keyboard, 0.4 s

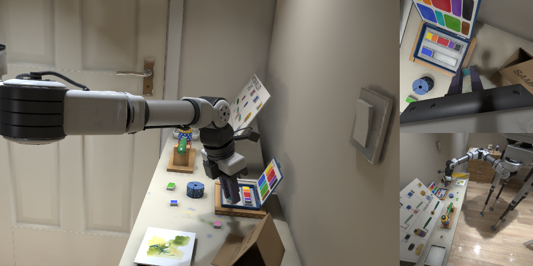R 112 405 794, 32 94 16, 53 -4 -85, 18. Base. Camera 464, 3 31 95, 100 -9 0

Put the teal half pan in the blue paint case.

> d4 w48 k2 q29 l1 x18
